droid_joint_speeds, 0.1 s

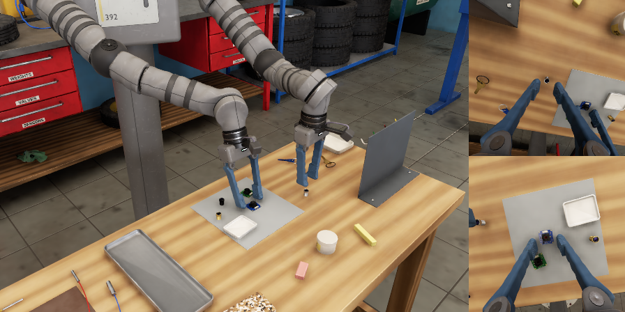R joints 64 -22 -92 35 77 -72 62, 597 211 741, 29 12 -95, 37 -93 0, 44. L joints 41 26 -19 69 79 -129 81, 610 373 782, 0 0 -100, 47 -88 0, 31. Camera 1438 -107 1414, -81 27 -52, 32 95 0

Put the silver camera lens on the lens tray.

[0.07, 0.17, 0.01, 0.40, 0.03, -0.20, 0.26, 0.64, -0.05, -0.03, -0.04, -0.14, -0.22, 0.31, -0.23, 0.75]
